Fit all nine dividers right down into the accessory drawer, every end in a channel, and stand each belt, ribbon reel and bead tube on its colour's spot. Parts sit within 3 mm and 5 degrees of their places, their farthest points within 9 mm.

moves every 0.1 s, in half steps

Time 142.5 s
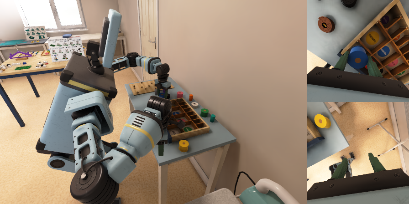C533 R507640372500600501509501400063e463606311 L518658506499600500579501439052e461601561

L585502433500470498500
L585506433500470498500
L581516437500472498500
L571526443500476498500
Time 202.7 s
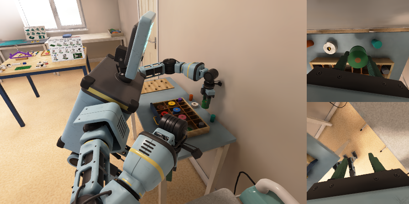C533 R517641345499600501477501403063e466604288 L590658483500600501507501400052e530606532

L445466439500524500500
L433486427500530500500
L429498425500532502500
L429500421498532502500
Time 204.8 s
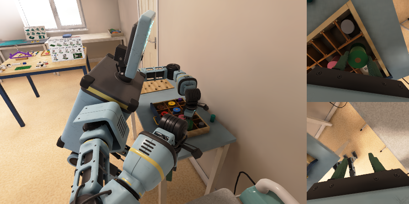C533 R517641345499600501476501403063e466604288 L555672445499600500454500411052e535612519

L500530500
L500522500
L500514500502500500510e500500500
L500506500500500500509e500496500
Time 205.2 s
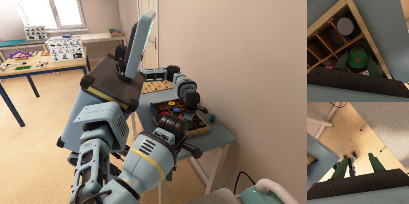C533 R517640345499600501476501403063e466604288 L555678445499600501454500411056e535614519

hold
hold
hold
hold
L500486500
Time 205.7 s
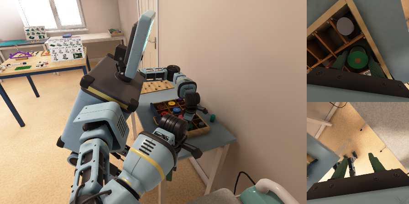C533 R517641345499600501477501403063e466604288 L555678445499600500454500411061e535614519

L500468500
L502444500
L506432504500498500485
L530438516500488500500
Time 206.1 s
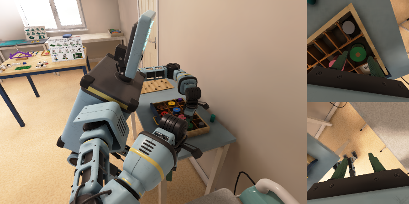C533 R517641345499600501476501403063e466604288 L555667445499600500454500411059e535609519

L556456529502478500500
L577472541502472500500e496482510
L587486547500468500500e498490506
L593494549500466500500e498496502
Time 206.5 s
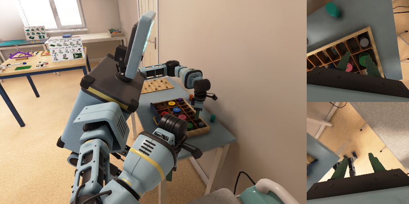C533 R517641345499600501477501403063e466604288 L570660453499600501473500404046e534606521

L593498549500466500500e500498494
L591504547500468498500
L589510547500468498500
L583518543500470498500
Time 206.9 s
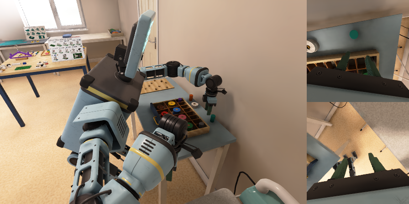C533 R516641345499600501476501403063e466603288 L590661463499600500497500400046e535606518

L573528539502474498500
L546534523502484500500
L522532510500492500500
L508520502
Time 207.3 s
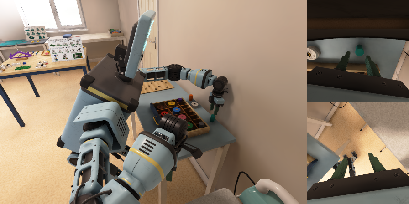C533 R517641345499600501476501403063e466603288 L601667469499600500511501401046e537610512

L502510500
hold
hold
hold
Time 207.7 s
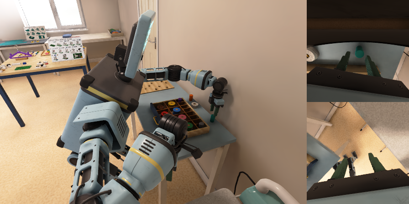C533 R517641345499600501476501403063e466603288 L601668469499600500511500401046e537611512

L500504496
L500508494
L500514492
L500518492500500498500
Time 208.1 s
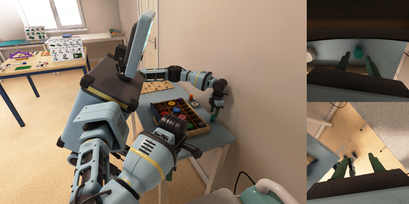C533 R517641345499600501476501403063e466603288 L601670468499600500511500401046e537611511

L500526496
L500530500
L502528502e500508498
L502522500e500504498
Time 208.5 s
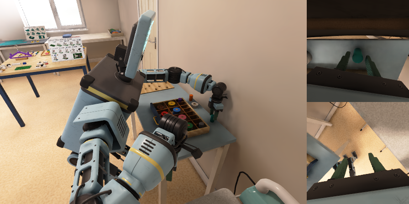C533 R517641345499600501476501403063e466604288 L601676467500600500511500401046e537614510

L500514500
L500508498
L500504500
hold
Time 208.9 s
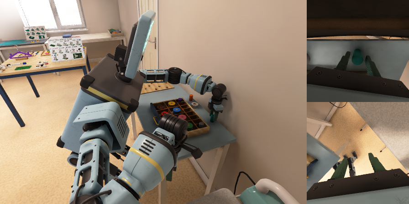C533 R517640345499600501476501403063e466604288 L601678467500600500511500401046e537615510

L500500500500498500479
hold
hold
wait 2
L500500500500502500496
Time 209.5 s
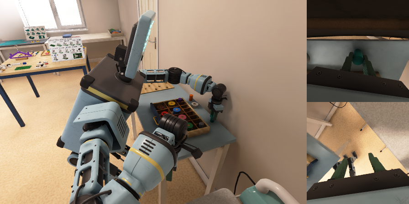C533 R517641345499600501476501403063e466604288 L601678467500600500512500401029e537615510

hold
L500500500500500500500
hold
L498498500
L498484500
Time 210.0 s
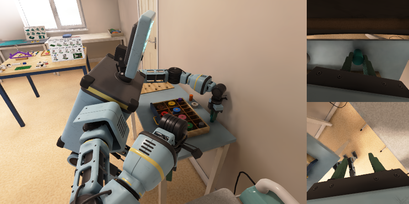C533 R517641345499600501477501403063e466604288 L601677467500600500511500401029e537615510

L500464500
L500434500
L498414502500502500500
L484416504500518500500
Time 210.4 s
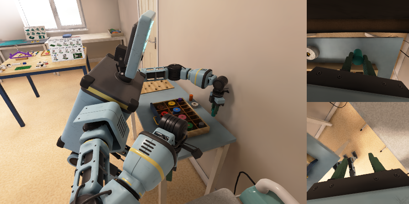C533 R517641345499600501476501403063e466604288 L600663467500600500509500400029e537609511

L468436509500536502500e491462534
L454462515500550502500
L444482517500560502500
L442494517500564500500
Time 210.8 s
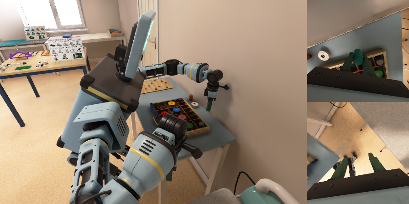C533 R517641345499600501476501403063e466604288 L590655470500600500470500405029e534604521

L442498515500564500500
L440502515502564502500e481498546
L442502517502564502500e477496548
L442500517500566502500e477500546
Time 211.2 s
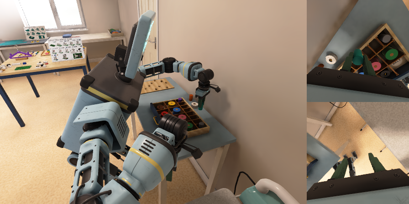C533 R516641345499600501476501403063e466604288 L577656474500600501429501430029e530604533

L442502517500564502500e479504540
L444510515500562500500e477506540
L450526513500556502500e479512536
L468536509500536502500
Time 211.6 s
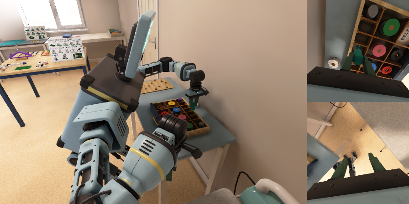C533 R516641345499600501477501403063e466604288 L566659477500600500406500466029e525605541

L486534504500514500500
L496522502500504500500
L500510500
hold
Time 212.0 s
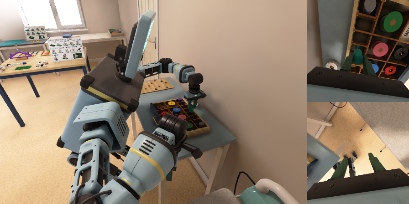C533 R517640345499600501476501403063e466604288 L565663477499600500405500470029e524608542

hold
hold
L500512500
L500524500
L500538500
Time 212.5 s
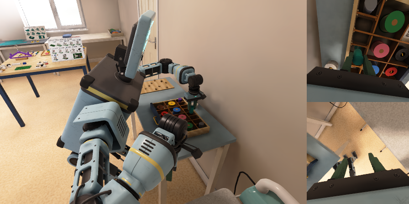C533 R516640345499600501476501403063e466604288 L565665477499600500405500470029e524609542

L500542500
L500540500
L502532500
L500522500
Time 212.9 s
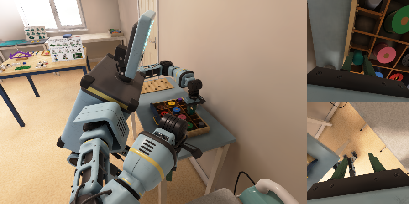C533 R517641345499600501477501403063e466604288 L565674477499600500405500470029e524613542

L500514500500500500510
L500506500500500500507
hold
hold
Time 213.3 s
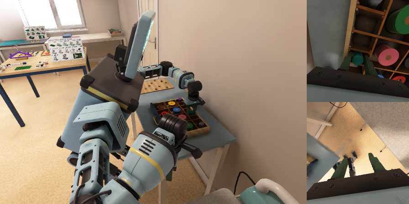C533 R516641345499600501476501403063e466604288 L565676477499600500405500470036e524614542

hold
hold
L500484500
L500466500
L500444502500498500500e498468504
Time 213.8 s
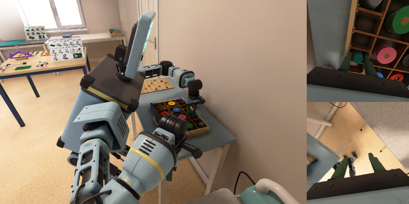C533 R517641345499600501476501403063e466604288 L565672477499600500405500470036e524613542

L500430510500494500510
L507438538500476500500
L513458568500456500500
L517478588500444500500
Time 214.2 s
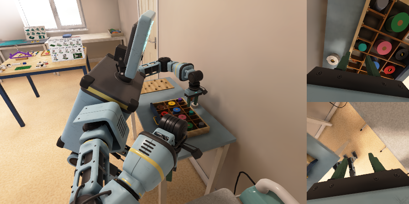C533 R516641345499600501476501403063e466604288 L567660485500600500412500453046e521607547

L518492594500440500500e463496545
L518498596500438500500e461498543
L518498596500438500500e465500537
L520498598500438500500e463498535
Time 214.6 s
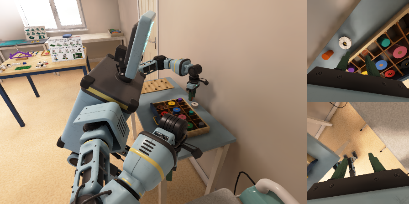C533 R517640345500600501477501403063e466604288 L570658505500600500442500419046e512606556

L520504598500438500500e468504529
L520502598500438500500e470500524
L518510596500438500500
L517520590502442500500
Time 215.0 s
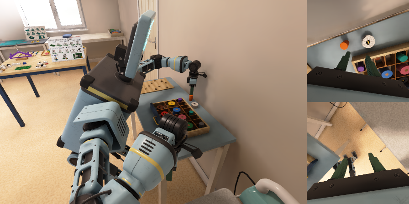C533 R517640345499600501476501403063e466603288 L574659526500600500485500401046e506607562

L515534578502450500500
L511536550500466500500
L504534524500484500500
L502522506
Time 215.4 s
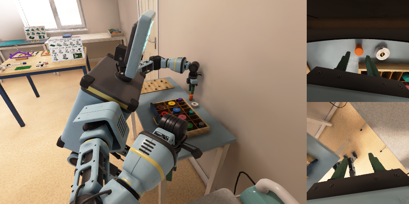C533 R517641345499600501476501403063e466603288 L577667538499600500511500401046e504610563

L500510500
hold
hold
L502504498500500496500
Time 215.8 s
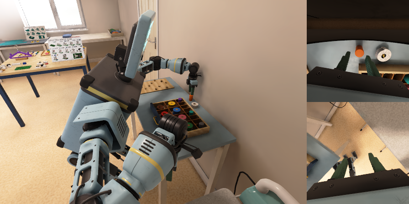C533 R517641345499600501476501403063e466603288 L577668538499600500511500401046e504610563

L502508496502500494500
L504514494502500492500
L504518494500500492500
L502524496500500494500
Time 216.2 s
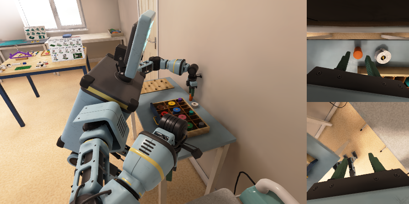C533 R517641345499600501476501403063e466603288 L577671537504600501511500401046e503611564

L502528500
L500528500
L500524500
L500516500
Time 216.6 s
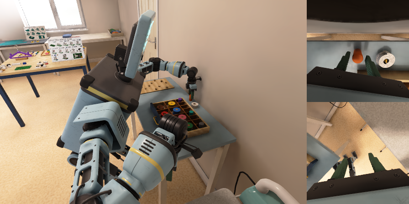C533 R517641345499600501476501403063e466603288 L577677537506600501511500401046e503613564

L500508500
L500504500
hold
hold
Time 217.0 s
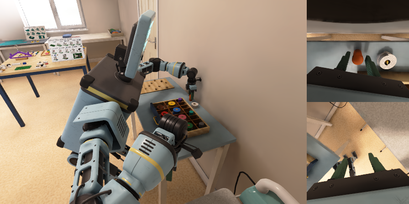C533 R517641345499600501476501403063e466603288 L577678537506600501511500401046e503614564

L500500500500500500480
hold
hold
hold
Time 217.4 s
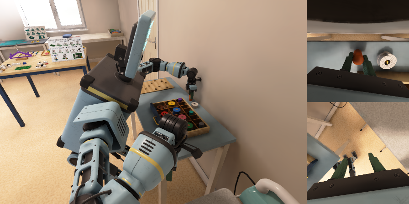C533 R517641345499600501476501403063e466603288 L577678537506600501511500401029e503614564

hold
hold
L500484500500500500496e502486500
L500462500
L500432500
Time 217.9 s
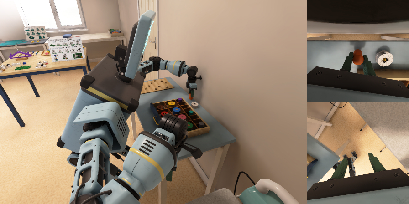C533 R517641345499600501476501403063e466604288 L578672537506600501511500401029e502611564

L498414498500502500500
L492416482500518500500
L483434466500534502500
L475460450500550502500
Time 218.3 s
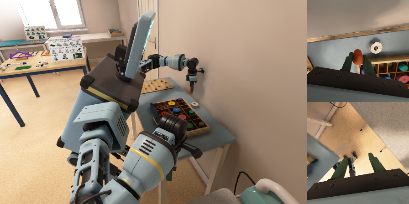C533 R517640345499600501476501403063e466604288 L575656532506600500494500400029e502607564

L471480440500560500500
L469494436500564500500e500492500
L469500436500566500500
L469500436500566500500
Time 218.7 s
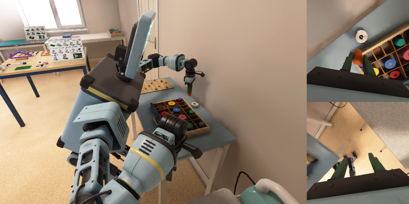C533 R516641345499600501476501403063e466604288 L568655518505600497448501415029e502606564

L467502439500564502500
L469502438500564502500
L469504436498566500500
L469514438498562500500e516500488
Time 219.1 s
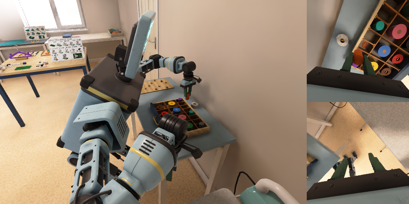C533 R517641345499600501476501403063e466604288 L562656505503600495414500449029e505607562

L473526446500556500500e516502488
L483534464500536500500
L492536486500516500500
L498524498
